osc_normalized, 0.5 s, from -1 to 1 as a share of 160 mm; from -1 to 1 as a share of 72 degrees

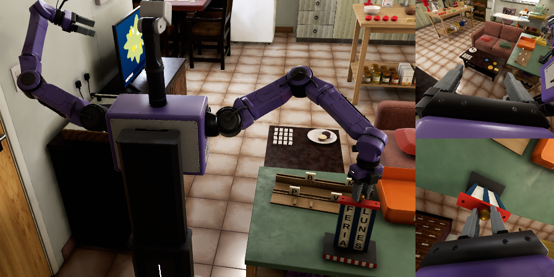R -95 -697 264, 0 0 -100, 40 -92 0, 27. L 480 378 652, 37 -82 -43, -93 -34 -13, 94. Base. Camera -1214 -348 1148, 85 12 -52, 12 -99 -3

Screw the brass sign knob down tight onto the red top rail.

[-0.002, 0.002, -0.001, -0.001, -0.001, -0.774, 0.46, 0.000, 0.000, 0.000, 0.000, 0.000, 0.000, -1.00, 0.000, 0.000, 0.000]
